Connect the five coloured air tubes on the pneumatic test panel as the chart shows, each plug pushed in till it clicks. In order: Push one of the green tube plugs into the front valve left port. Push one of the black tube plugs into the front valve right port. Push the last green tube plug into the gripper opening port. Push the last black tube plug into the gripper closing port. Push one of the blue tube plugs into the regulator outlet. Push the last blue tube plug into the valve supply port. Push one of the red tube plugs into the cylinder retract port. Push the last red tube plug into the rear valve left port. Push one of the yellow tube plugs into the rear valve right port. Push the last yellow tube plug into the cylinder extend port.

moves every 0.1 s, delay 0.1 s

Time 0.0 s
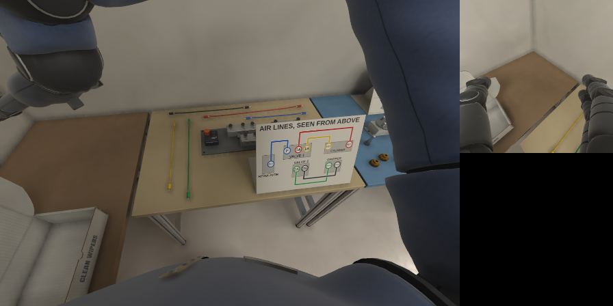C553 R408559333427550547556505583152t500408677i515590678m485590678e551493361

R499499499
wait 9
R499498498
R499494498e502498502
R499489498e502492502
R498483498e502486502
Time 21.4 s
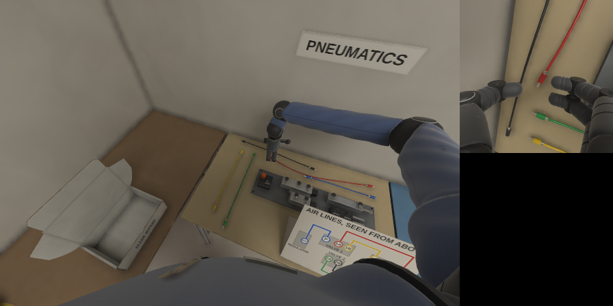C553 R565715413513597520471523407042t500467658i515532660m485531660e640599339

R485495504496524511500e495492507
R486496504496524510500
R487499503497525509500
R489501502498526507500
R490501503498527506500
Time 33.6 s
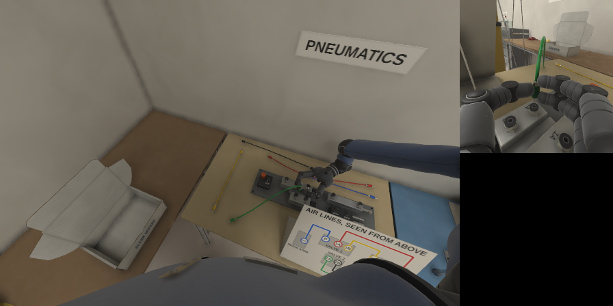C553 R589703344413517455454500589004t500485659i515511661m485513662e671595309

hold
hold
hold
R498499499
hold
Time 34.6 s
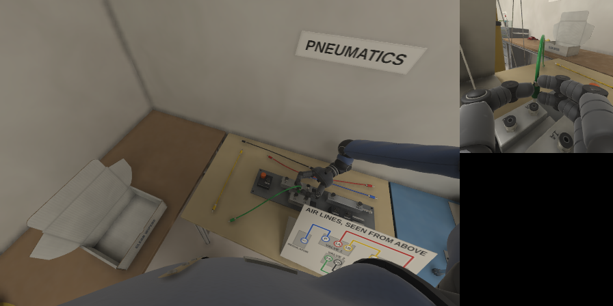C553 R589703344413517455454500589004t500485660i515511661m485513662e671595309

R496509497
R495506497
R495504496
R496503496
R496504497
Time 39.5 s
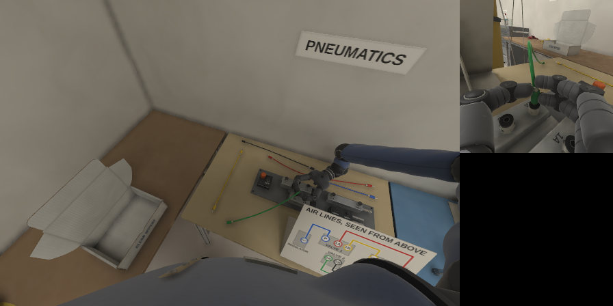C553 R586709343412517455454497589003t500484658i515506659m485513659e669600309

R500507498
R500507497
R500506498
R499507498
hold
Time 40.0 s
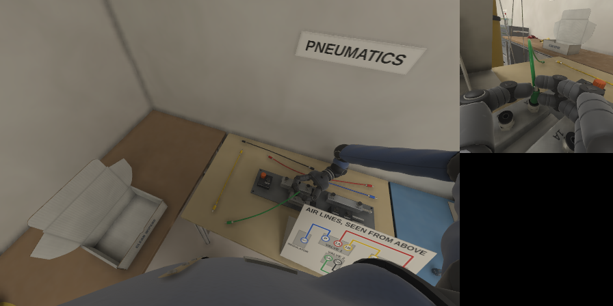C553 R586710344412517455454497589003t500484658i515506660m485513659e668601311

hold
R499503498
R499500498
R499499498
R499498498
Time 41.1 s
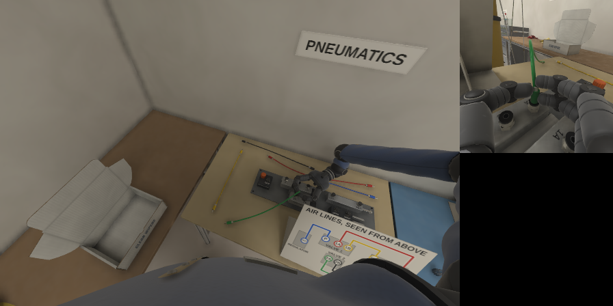C553 R586710343412517455454497589007t500483658i515510660m485514659e669600310

Rt500483502i500521500m500516501
Rt500492501i500512500
Rm500504500
Rt500501500i500501500m500501500
Rt500501499
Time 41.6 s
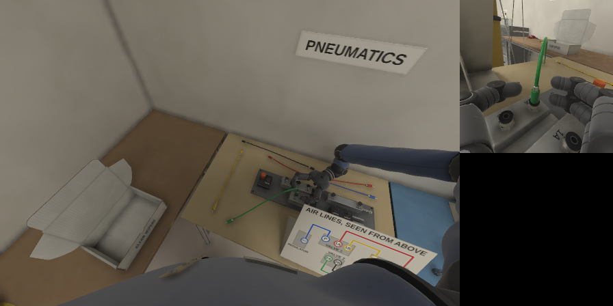C553 R586710343412517455454497589043t500466659i515532660m485532660e669600310

hold
hold
hold
R503494500501501498500
R513487504502502496500
R516481503503505493500
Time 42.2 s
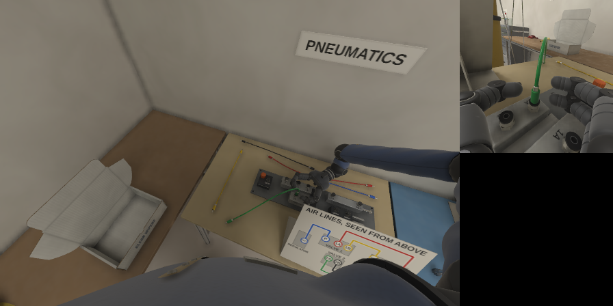C553 R588709343412519456454497589042t500467658i515531660m485532660e672598307

R510479500504507490500e533482454
R504478496505509487500e536481444
R501477497506511484500e534477442
R501478498506513481500
R503483503506515480500
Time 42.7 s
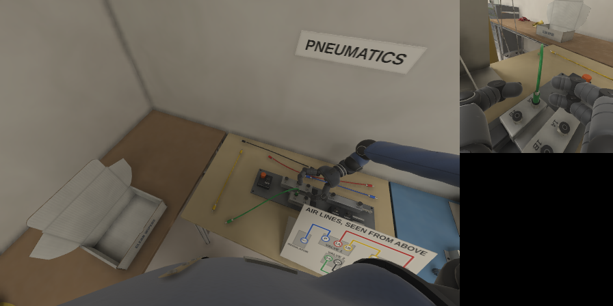C553 R592699344414541470467498594042t500467658i515531660m485532660e689587280

R508490510505516479500
R515500517505516479500
R522508525506515479500
R526515529506514479500
R528518531506514478500
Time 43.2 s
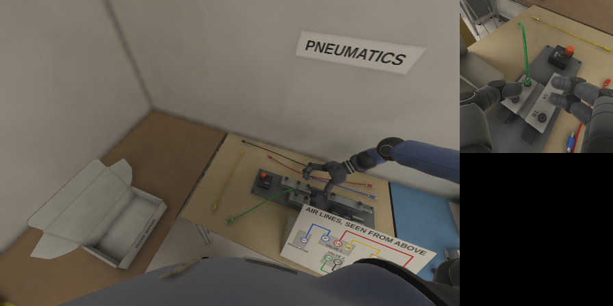C553 R600700354431572496491496600042t500467658i515531660m485532660e695578268

R525517529505515478500
R519511527504516478500
R516507526501516478500
R516504528498516479500e491506527
R516504530494516480500e486509539
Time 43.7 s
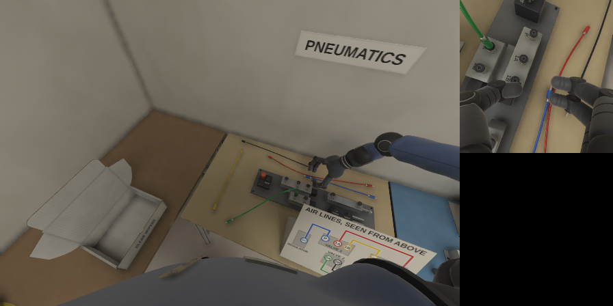C553 R611707368460591514513491599042t500467658i515531660m485532660e693579271

R517505532491516481500
R518508533488516481500
R518510534487515481500
R516514532488514482500
R512521527490512484500
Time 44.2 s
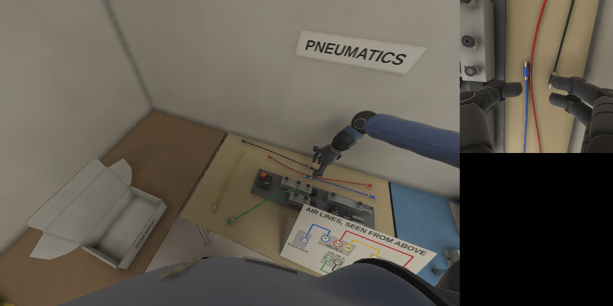C553 R623712386496600503540499592042t500467658i515531660m485532660e679587301

R507520518493508488500
hold
R500501500
R499498498500500498500
hold
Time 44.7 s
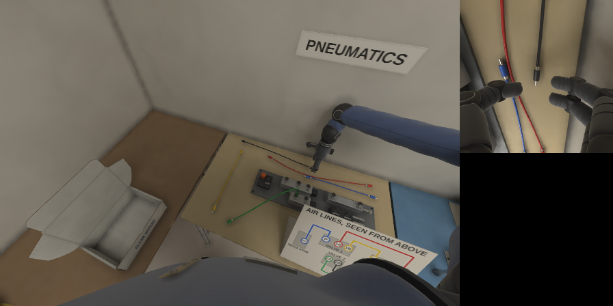C553 R627719391509599495548500588042t500467658i515531660m485532660e671591310

hold
R496508502500501500500t500506500i500495500m500495500e495503505
R494517503500502500500
R494519502i500495500m500495500
R496516501500501500500t500503500i500496500m500495500
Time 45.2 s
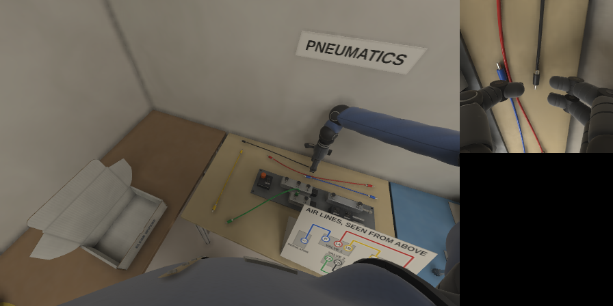C553 R626724393510599494550500587033t500472658i515527660m485528660e668594313

R498513500
R499512499t500502500
R500511498t500501499i500497499m500497499
R500509499t500501500i500499500m500499500
R500505499t500502499i500497499m500497499
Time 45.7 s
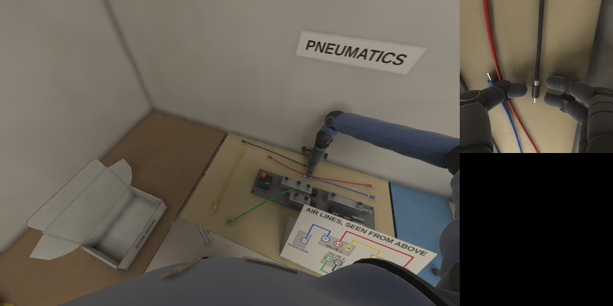C553 R625731393509599494550500586026t500475658i515523659m485523660e666598314

Rt500500501i500501502m500501501
Rt500500501i500502503
Ri500503503
Rt500503501i500499503m500496500
Rt500505501i500497502m500495500
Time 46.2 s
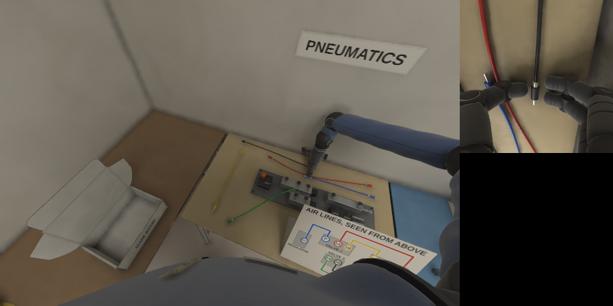C553 R626732394509599495550500586023t500476658i515522658m485522660e667598314

Rm500495500
Rt500504500i500497501m500495500
Ri500497502m500495500
Rt500503501i500497502m500495500
Ri500497502m500495500
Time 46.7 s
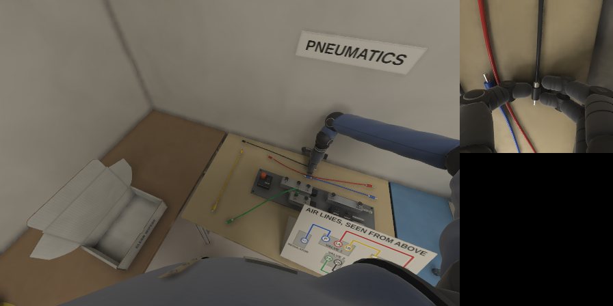C553 R626732394509599495550500586011t500482658i515516659m485515661e667598314

Rt500498500i500497501m500500499
Ri500496501
Rt500503498i500499500m500496498
R498499497t500510495i500495498m500491496
R498496497t500515492i500492496m500487494
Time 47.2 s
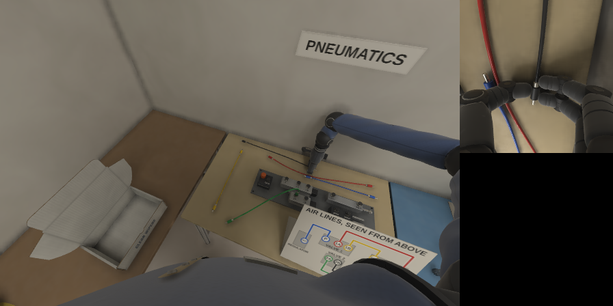C553 R626732393509599495550500586006t500484657i515513658m485512659e667598314

R499493498t500515491i500490495m500487493
R499490499t500515492i500489495m500487494
R499489499
R499489499m500486493
R499487499t500515491i500488495m500485493
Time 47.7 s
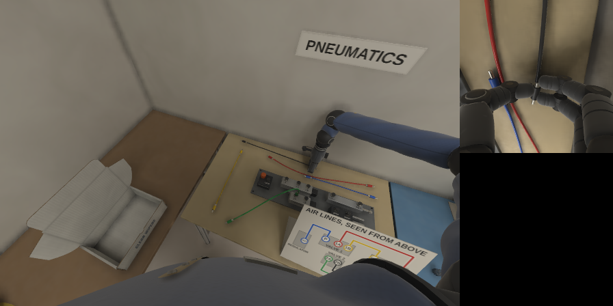C553 R625728393509599494550500586004t500485658i515512659m485512660e667597313

R499487499
R499490499
Rt500516490i500488493m500485492
hold
hold
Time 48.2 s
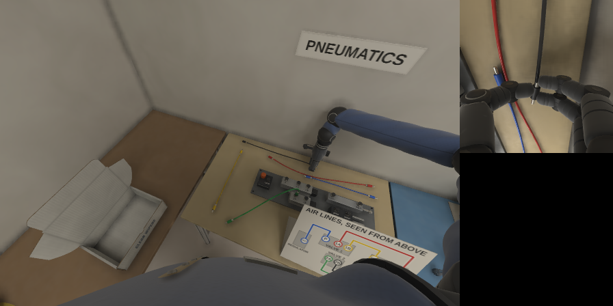C553 R625724393509599494550500586004t500485658i515512659m485511660e668595313

hold
hold
R500498500
hold
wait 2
R492487495502499501500e505495496
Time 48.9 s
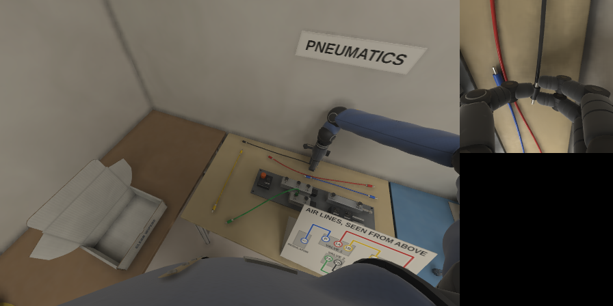C553 R626724393509599494550500586004t500485658i515512659m485511660e668595313

R484475490504497504500e514488487
R474465483508493507500e524484473
R467463477512490509500e529484462
R464462474515488510500
R464463473517487512500
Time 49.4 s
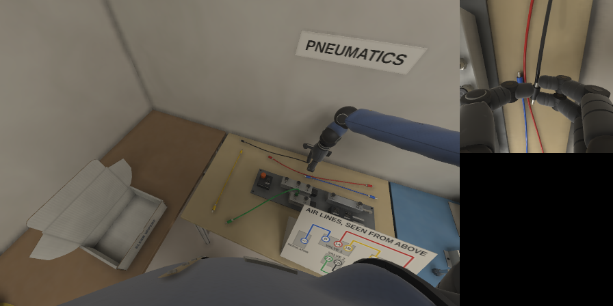C553 R614711386500600508541493591004t500485658i515512659m485511660e677589303

R466463472514485515500
R470462472511482518500
R477466474506481520500
R485471476502481522500
R493477477499482523500
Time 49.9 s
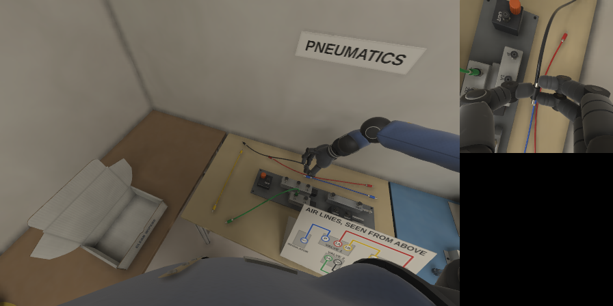C553 R598692372464591520515484598004t500485658i515512659m485511660e693577275

R499481478498482524500
R502487476497482524500
R503493475496483524500
R503498473496484524500
R504503471497484525500e497508505
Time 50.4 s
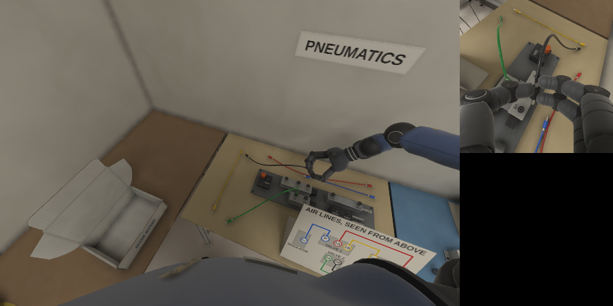C553 R597686359428569499490491599003t500485658i515511659m485511660e695575267

R504507470498484525500
R503509470498484524500
R502512471497484524500
R502514474497485524500
R501519480496487521500
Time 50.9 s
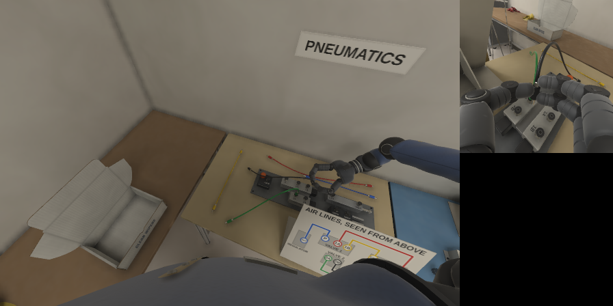C553 R599690344409533474469486594003t500485658i515511659m485511660e690584277

R501522486496489517500
R500523492497492512500
R499522497498495507500
R498517497
hold
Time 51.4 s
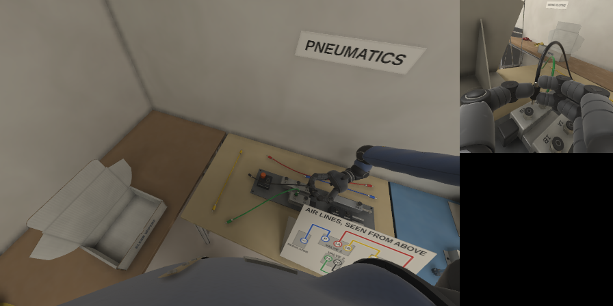C553 R601700339408514463461484591003t500485658i515511659m485511660e680593296

R498501498
R498499499500499500500
hold
hold
R498499498
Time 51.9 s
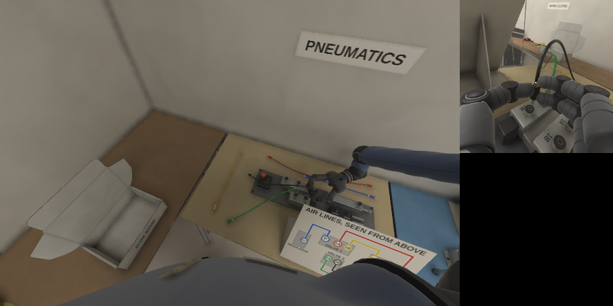C553 R601702340408514462460484590003t500485658i515511659m485511660e677594300

hold
hold
R497499496
hold
hold
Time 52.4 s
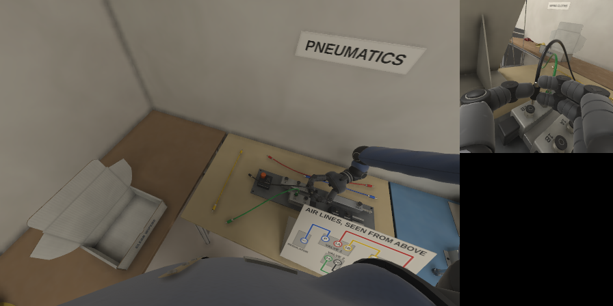C553 R600702339408514462460484590003t500485659i515511659m485511660e677594300

hold
hold
R498501499499500499500
R497504499497500499500
R497506499496501499500
R497506499497501499500
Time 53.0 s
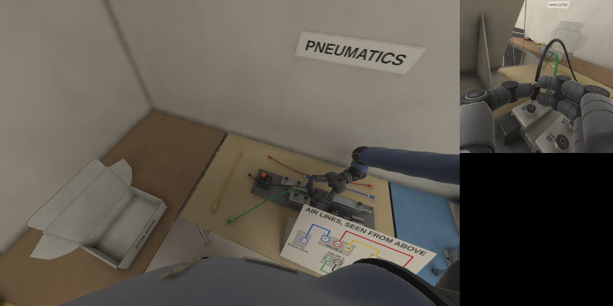C553 R600703339409514462460486591003t500485659i515511659m485511660e676595301

R497506498
R495504498
R494503497
R494503497500500499500
R496503498
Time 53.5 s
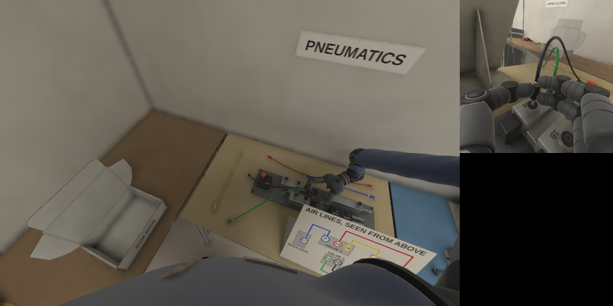C553 R599706339408514462461489591003t500485659i515511659m485511660e675598301

R498504499
R499504499
R500505499
hold
R500505498
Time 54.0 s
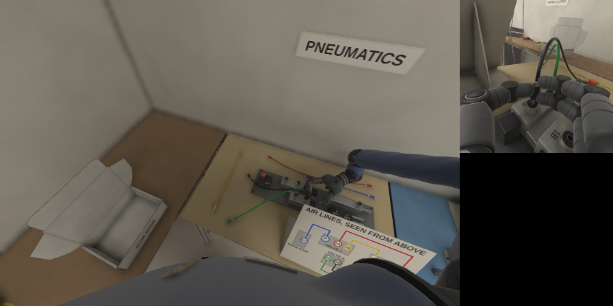C553 R599708340408514462461489591004t500485659i515511659m485511660e674599303

hold
hold
hold
hold
hold
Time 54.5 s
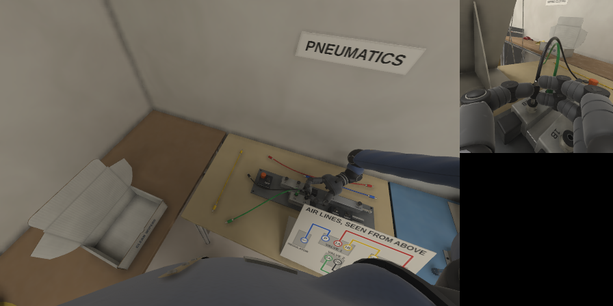C553 R599708340408515462461489591004t500485659i515511659m485511660e675599303

hold
hold
R499500498499500502500
R498497498498500504500
R498497499498500505500
R498498499499500504500
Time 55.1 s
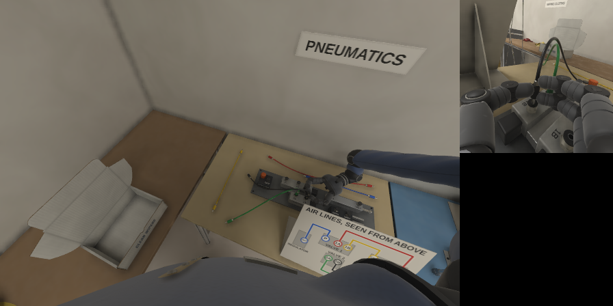C553 R599708339408512462461490592004t500485659i515511659m485511661e673599305

R497499498
R497501497
R498503497
R498505497
R498505498500500499500
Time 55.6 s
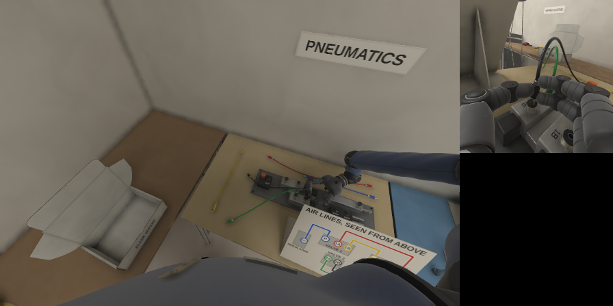C553 R599708340408508462462489592004t500485659i515511659m485511661e670599308

hold
hold
hold
hold
R498503498
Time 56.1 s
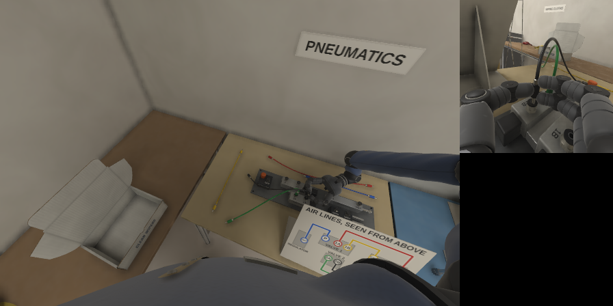C553 R599708340408509463462490592004t500485659i515511659m485511661e671600308

R498499498
R497496499498500500500
R496496499496500499500e498496507
R495496497496500499500
hold
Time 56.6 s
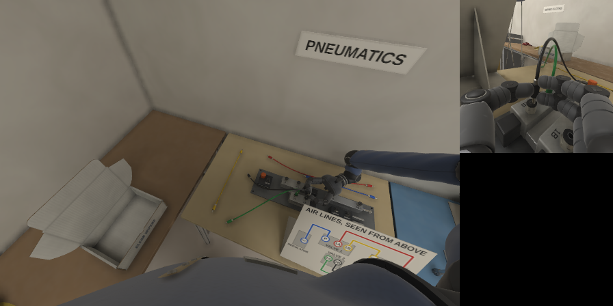C553 R598708339408509462462493592004t500485659i515511659m485511661e671598307

hold
hold
R498499499
hold
hold
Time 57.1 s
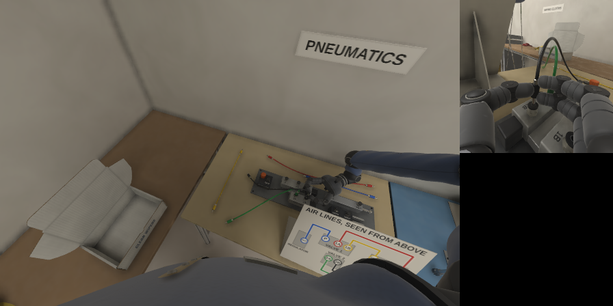C553 R598707339408508462462494592004t500485659i515511659m485511661e671598307

hold
R498498499
hold
hold
hold
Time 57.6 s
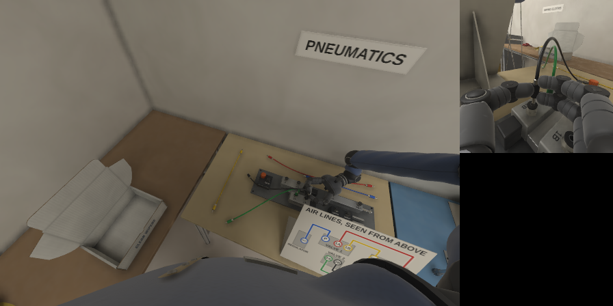C553 R598707339408508462462494592004t500485659i515511659m485511661e671598307

hold
hold
R498499497
R498500496
R498501497
R498502498
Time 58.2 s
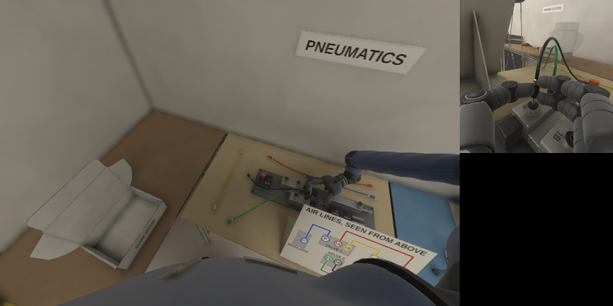C553 R598708339408508462462494592004t500485659i515511659m485511661e671599307

R498502499
R498503498
R498504498
R498504498
R498503498
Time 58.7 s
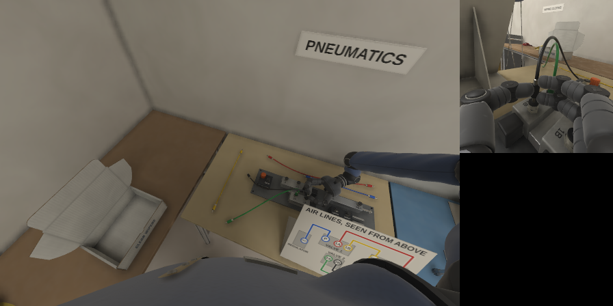C553 R598710339408508462462494592004t500485659i515511659m485511661e670600308

hold
R498501498
hold
Rt500513492i500491495m500488493
R498500498t500505498i500497499m500496498
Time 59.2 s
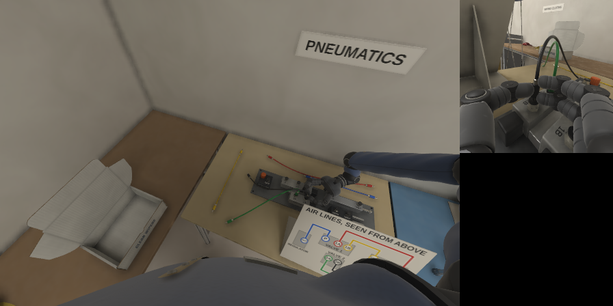C553 R599710339408508462462494592004t500485659i515511659m485512661e670600309

R498499498t500499500i500501500m500501500
R496497497500500498500t500498500i500502500m500502500
R494495497500500497500t500496500i500504500m500503500
R494493496500500496500t500495500i500505500m500504500
R494492496500500496500t500494500i500507500m500508499
R496495497500501497500
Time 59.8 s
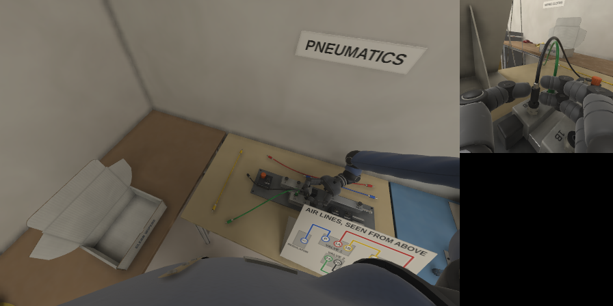C553 R597708338409513462461496592016t500479659i515517659m485517661e674599302

Rt500499500i500503501m500503500
Rt500501500
Rm500499500
hold
hold
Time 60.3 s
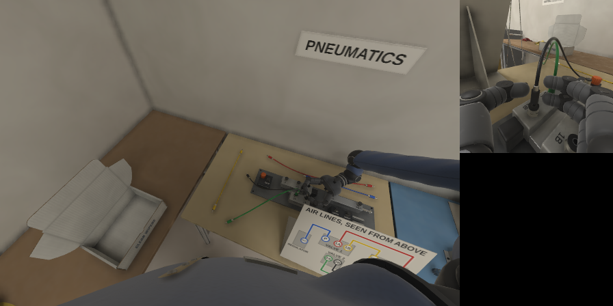C553 R597708338408514463462497592020t500478659i515520660m485520660e675600300

R499498498
hold
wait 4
Rt500501500i500499500m500499500
Rt500505500i500495500m500495500
Rm500495500
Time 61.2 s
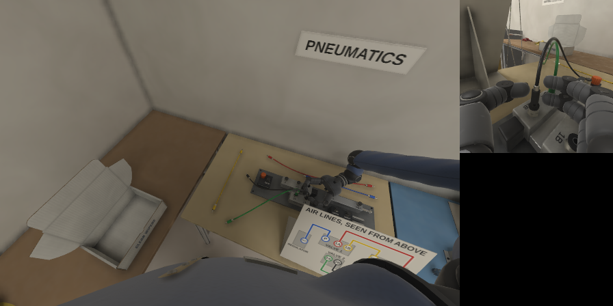C553 R597708338408514463462497592019t500478659i515520660m485520660e675600300

Rt500505500i500495500m500495500
Rt500504500i500495500m500495500
Rt500498500i500495500m500500499
Ri500495499m500500499
Ri500494499
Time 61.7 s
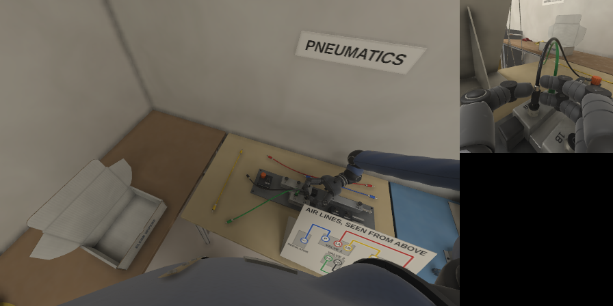C553 R597708338408514463462497592010t500482659i515513661m485515660e675600300

Ri500494499
hold
Ri500494499
Rt500501499
Rt500503499i500498499m500499500
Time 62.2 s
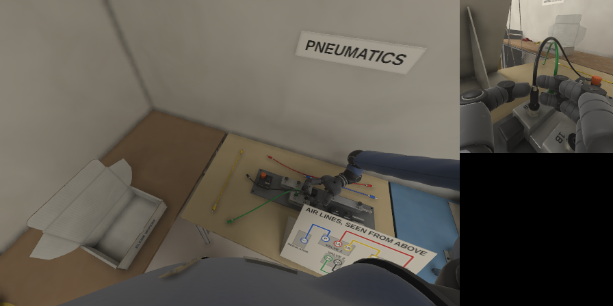C553 R597708338408514463462497592009t500480659i515508661m485515660e675600300

Rt500510495i500494496m500494497
R498499498t500516492i500489493m500489495
R498500498t500518489i500486491m500487493
R498502499t500517490m500488494
R498505500
